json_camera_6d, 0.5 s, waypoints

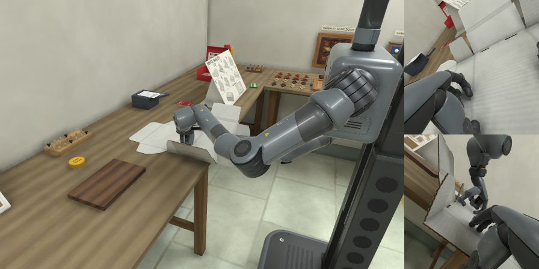R 124 93 1145, -45 68 58, -80 -59 7, 82, tips 17 -3 124, 28 96 125, 6 97 124, -17 97 121. L -57 60 1185, -2 88 48, 2 48 -88, 27, tips 17 -16 107, 27 -76 109, 6 -44 75, -13 -40 67. Base. Camera 1395, 2 -88 -47
{"right": {"position": [0.124, 0.093, 1.145], "rotation": [-0.390, 0.432, -0.813, -0.805, -0.589, 0.073], "gripper": 0.082, "thumb": [0.017, -0.003, 0.124], "index": [0.028, 0.096, 0.125], "middle": [0.006, 0.097, 0.124], "ring": [-0.017, 0.097, 0.121]}, "left": {"position": [-0.057, 0.060, 1.185], "rotation": [1.000, 0.005, 0.027, 0.021, 0.478, -0.878], "gripper": 0.027, "thumb": [0.017, -0.016, 0.107], "index": [0.027, -0.076, 0.109], "middle": [0.006, -0.044, 0.075], "ring": [-0.013, -0.040, 0.067]}, "base": [0.000, 0.000, 0.000]}

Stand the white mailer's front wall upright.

{"right": {"position": [0.118, 0.086, 1.145], "rotation": [-0.390, 0.432, -0.813, -0.829, -0.549, 0.105], "gripper": 0.068, "thumb": [0.017, 0.003, 0.124], "index": [0.028, 0.088, 0.125], "middle": [0.006, 0.087, 0.124], "ring": [-0.017, 0.087, 0.121]}, "left": {"position": [-0.057, 0.073, 1.191], "rotation": [1.000, 0.000, 0.030, 0.027, 0.463, -0.886], "gripper": 0.034, "thumb": [0.018, -0.014, 0.108], "index": [0.028, -0.086, 0.113], "middle": [0.006, -0.044, 0.075], "ring": [-0.013, -0.040, 0.067]}, "base": [0.000, 0.000, 0.000]}
